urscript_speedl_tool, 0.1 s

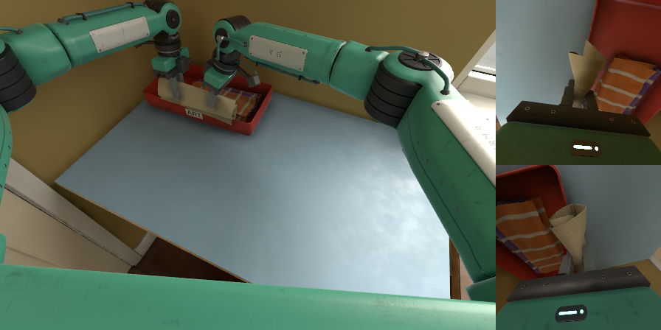R -103 467 568, -34 94 3, -39 -11 -91, 17. L -212 472 613, 0 99 -14, 39 13 91, 16. Base. Head 4 54. Camera 573, 0 81 58, 100 0 0

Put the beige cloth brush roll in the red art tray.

speedl(in_tool([0.001, -0.059, 0.001, -0.08, 0.01, 0.01]), a=5) # right
rq_move(229) # right
speedl(in_tool([0.000, 0.059, 0.001, 0.11, -0.01, -0.01]), a=5) # left
rq_move(230) # left
set_base([0.000, 0.000, 0.00])
set_head([0.00, 0.00])
